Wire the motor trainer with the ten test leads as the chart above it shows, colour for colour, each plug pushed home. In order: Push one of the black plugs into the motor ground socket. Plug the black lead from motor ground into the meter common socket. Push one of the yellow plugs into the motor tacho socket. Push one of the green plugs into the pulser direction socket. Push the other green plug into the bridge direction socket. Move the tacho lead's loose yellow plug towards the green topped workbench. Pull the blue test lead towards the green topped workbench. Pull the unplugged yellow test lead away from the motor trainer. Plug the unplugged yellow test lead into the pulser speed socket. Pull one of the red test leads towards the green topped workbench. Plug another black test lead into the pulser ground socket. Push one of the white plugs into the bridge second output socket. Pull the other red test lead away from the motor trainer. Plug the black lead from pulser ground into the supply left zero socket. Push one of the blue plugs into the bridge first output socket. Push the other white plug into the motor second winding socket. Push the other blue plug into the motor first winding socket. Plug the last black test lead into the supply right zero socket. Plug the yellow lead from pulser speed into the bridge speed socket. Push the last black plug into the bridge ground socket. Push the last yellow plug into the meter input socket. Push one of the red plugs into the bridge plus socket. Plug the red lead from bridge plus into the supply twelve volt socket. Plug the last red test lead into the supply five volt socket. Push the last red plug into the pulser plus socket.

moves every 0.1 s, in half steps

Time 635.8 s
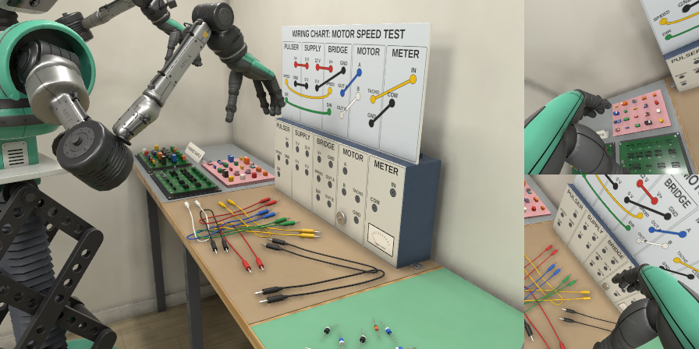C519 R492545488501600500570500571096t515488623i521606624m504606625r487607622l472604602e428553428 L437527596500600500430500428096t515512623i521394624m504394625r487393622l472396602e348502619

hold
Rm500498500
Ri498500500m500481499r500489501l500498501
Ri496500500m500456485r500458494l502476507
Ri495500500m502444462r502436467l506446496
Rm502458456r503448447l507439468
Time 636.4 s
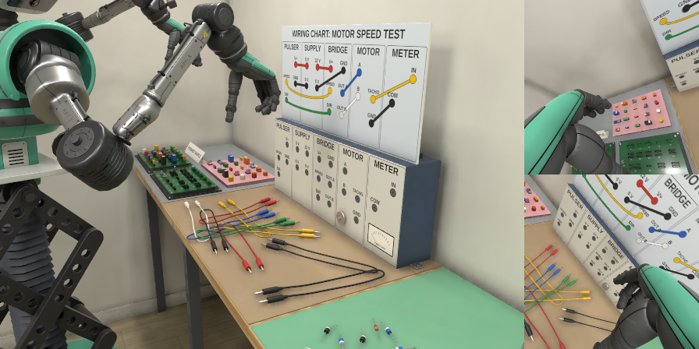C519 R492545487501600500570500571076t515488623i517605624m505553600r488551604l476564606e428553428 L437527596500600500430500428096t515512623i521394624m504394625r487393622l472396602e348502619

Ri498500500m502482468r502476456l504462454
Rl502488463
Rm500499494l500500483
Ri500499500m500500496r500501495l501500494
Rt500506501i499494501
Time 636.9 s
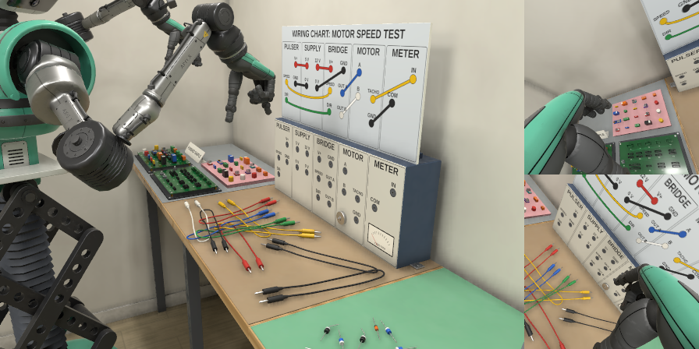C519 R492545488501600500570500571071t515488623i516604624m506544576r490540568l479539560e428553428 L437527596500600500430500428096t515512623i521394624m504394625r487393622l472396602e348502619

Rt500511501i499489501m500500498
Rt500512501i500485501
Rt500513500i500486500
Rt500513500i500487500
Rt500513500i500488500
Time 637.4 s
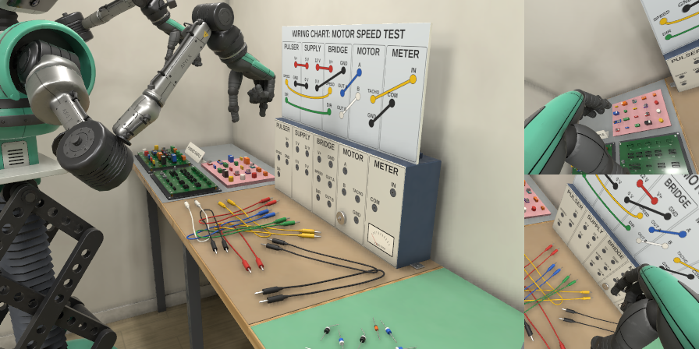C519 R492545487501600500570500571041t515507624i515583625m506544574r490540566l479539559e428553428 L437527596500600500430500428096t515512623i521394624m504394625r487393622l472396602e348502619

Rt500513500i500487500
Rt500512500i500488500
Rt500510500i500488500
Rt500509500i500489500
Rt500509500i500495500
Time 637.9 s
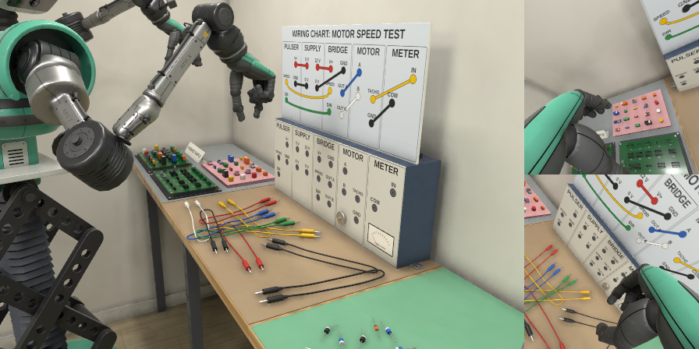C519 R492545487501600500570500571016t515524624i515565625m506543574r490540566l479539559e428553428 L437527596500600500430500428096t515512623i521394624m504394625r487393622l472396602e348502619

Rt500501500
Rt501512497i502486496m500500499r500500498l500500499
Rt500502500i500498500m500500501r500500499l500500501
Rt500503500m500500501r500499500l500500501
Rt500505499i500497499m501500500r500500501l501500500
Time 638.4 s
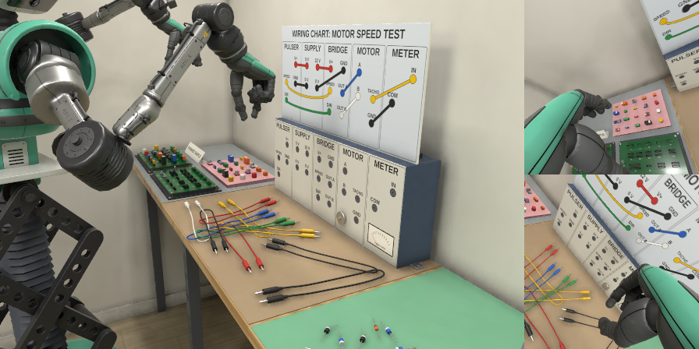C519 R492545487501600500570500571007t515530624i516561625m506543575r490540566l479539560e428553428 L437527596500600500430500428096t515512623i521394624m504394625r487393622l472396602e348502619

Rt502521493i504480492m500500497r500501498l500500498
Rt500503499i500497499m500500499r500501500l500500499
Rt499494502i498509503m500500501r500500501
Rt499491503i498512504l500500501
Ri498507502m500500501
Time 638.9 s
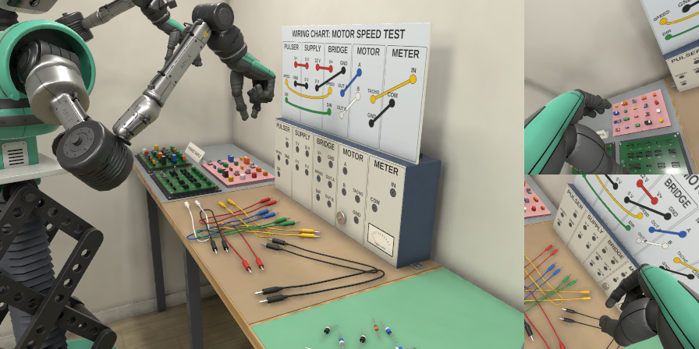C519 R492545487501600500570500571005t515532624i516562625m507544574r490540566l478539559e428553428 L437527596500600500430500428096t515512623i521394624m504394625r487393622l472396602e348502619

hold
hold
B497497500
B491491500
B484483500
B479479501
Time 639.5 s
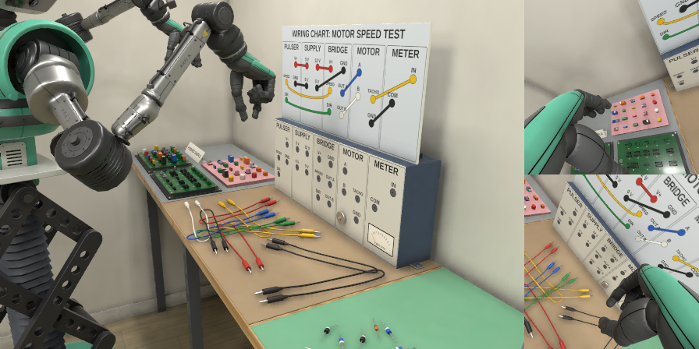C519 R492545486501600499570500571007t515531624i515562626m506544574r490540566l478539559e429553424 L437527595500600500430500428096t515512623i521394624m504394625r487393622l472396602e348502615

B479479501
B484484500
hold
hold
hold
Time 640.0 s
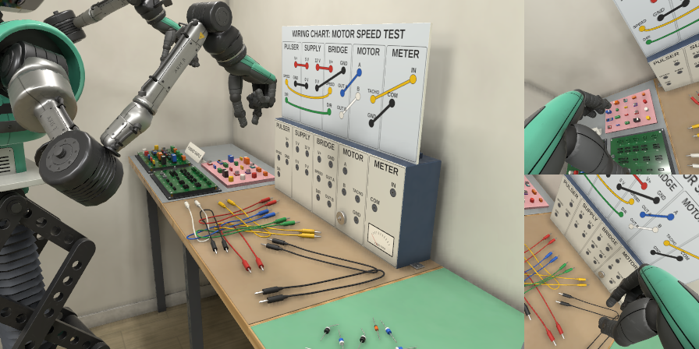C519 R492545473501600501570499571007t515531624i515562626m506544574r490540566l478539559e429553415 L438526581500600501430501428096t515512623i521394624m504394625r487393622l472396602e349502605

hold
hold
hold
hold
hold
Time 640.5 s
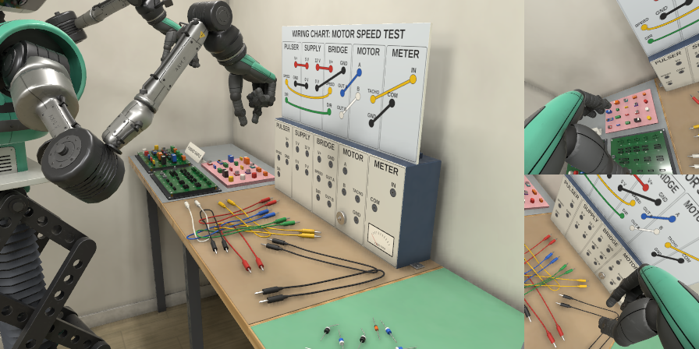C519 R492545473501600500570499571007t515531624i515562626m506544574r490540566l478539559e429553415 L438526582500600500430500428096t515512623i521394624m504394625r487393622l472396602e348502606

hold
hold
hold
R499504497e503512507 L499504497e506518501
R500520500e511538521 L501520498e519558504
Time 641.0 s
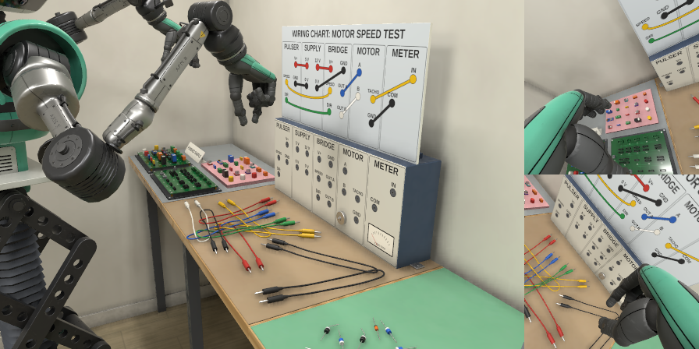C519 R492545474501600500570500571007t515531624i515562626m506544574r490540566l478539559e429554415 L438527583500600500430500428096t515512623i521394624m504394625r487393622l472396602e349503606

R501538503e516566533 L502540501e530598504
R502552504499500502500e515580537 L502554504499500502500e533616503
R502554504e512578535 L503556502e532612501
R502552501e511572532 L502552501e530604497
R498540499e513566529 L498540496e531594495
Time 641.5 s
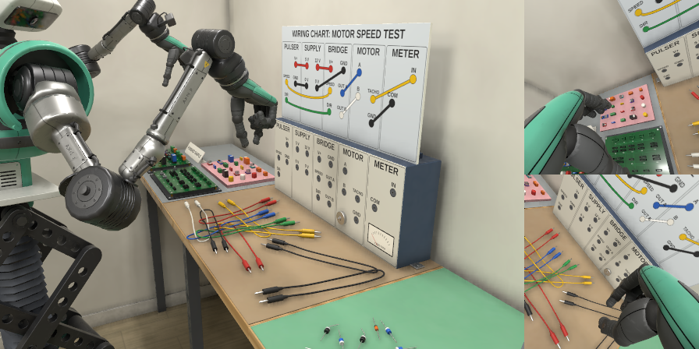C519 R493558475500600500570500571007t515531624i515562626m506544574r490540566l478539559e432572424 L438540583499600500430499428096t515512623i521394624m504394625r487393622l472396602e356529606

R497522498e520554526 L496522495e531580491
R497506498501500498500e517530519 L497506498e525548489
Re508510510 L498496499501500498500
R498496499
hold
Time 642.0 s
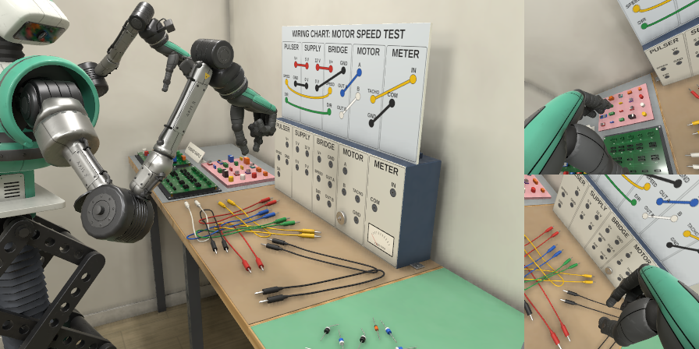C519 R492561474501600500570499571007t515531624i515562626m506544574r490540566l478539559e435579428 L438542583500600500431500428096t515512623i521394624m504394625r487393622l472396602e361540605

L500502500
R502502501499498502500
R503508502498494503500 L502502501
R508518502495484504500
R511534504491470507500e502486489
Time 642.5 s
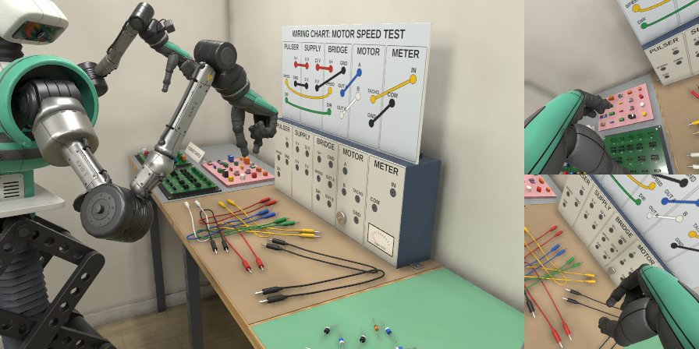C519 R493562474499600499567502575007t515531624i515562626m506544574r490540566l478539559e435579428 L438542583500600500430500428096t515512623i521394624m504394625r487393622l472396602e361540605

R519550504490458513500e503476483
R522566502491448515500e504470481
R525578497494442518500e507466481
R525590489499440518500e509464482
R524596479503440518500e510462483
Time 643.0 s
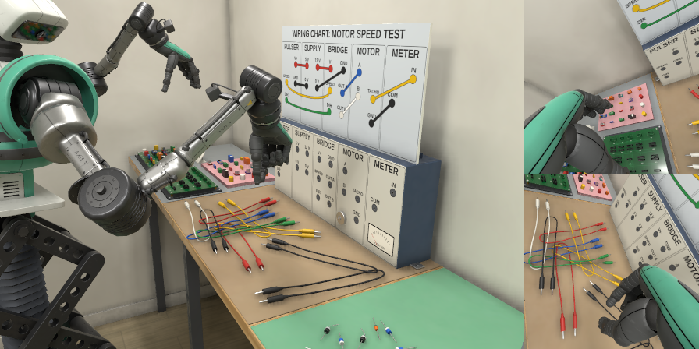C519 R498580474488599489526514596007t515531624i515562626m506544574r490540566l478539559e436571423 L438542583500600500430500428096t515512623i521394624m504394625r487393622l472396602e361540605

R523598469508444514500e512458484
R523598458512452512500e511458486
R525594447515462506500e512456488
R522584439515470502500e511462493
R521572433514478497500e512466496
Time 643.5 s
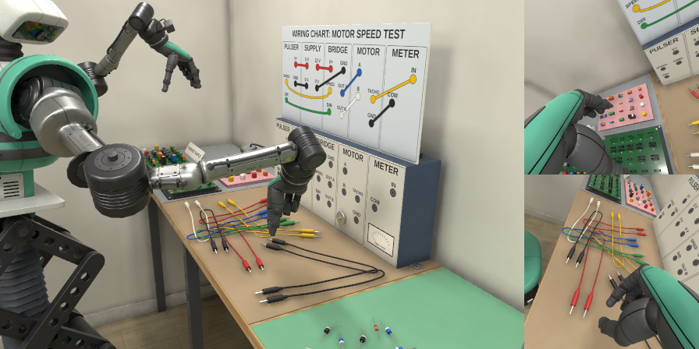C519 R504604463483598492486505599007t515531624i515562626m506544574r490540566l478539559e440560420 L438542583500600500430500428096t515512623i521394624m504394625r487393622l472396602e361540605

R521558433511484493500e513468498
R520544440508490491500e510474499
R516530449505492491500e508482502
R510520464502496492500e503490499
R506508482
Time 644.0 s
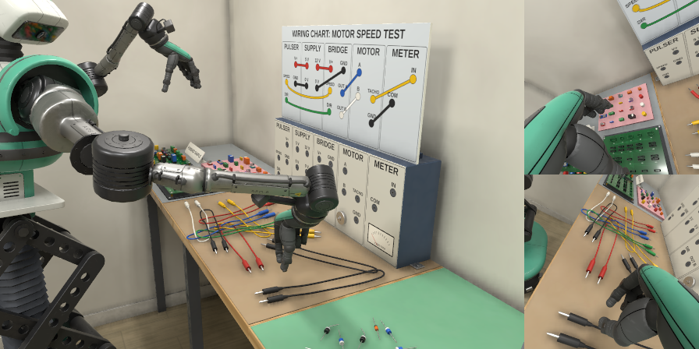C519 R509614449489599498477500597007t515531624i515562626m506544574r490540566l478539559e442554420 L438542583500600500430500428096t515512623i521394624m504394625r487393622l472396602e361540605

hold
hold
hold
R489518496498490499500
R478536489498480499500
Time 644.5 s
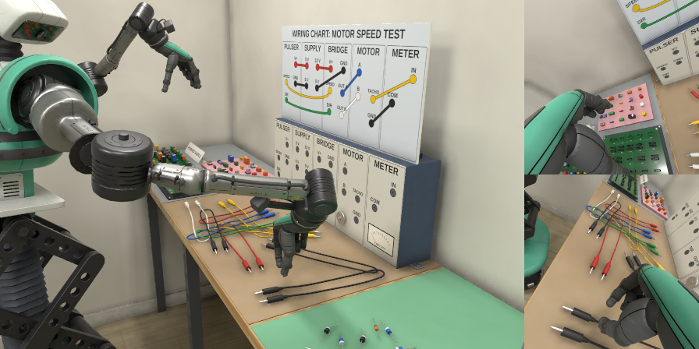C519 R508617448491600496473501596007t515531624i515562626m506544574r490540566l478539559e442554420 L438542583500600500430500428096t515512623i521394624m504394625r487393622l472396602e361540605

R478548489500480500500
R487546495500488500500
R494538499500494500500e505504508
R497528501e508500507
R500514500e504500505
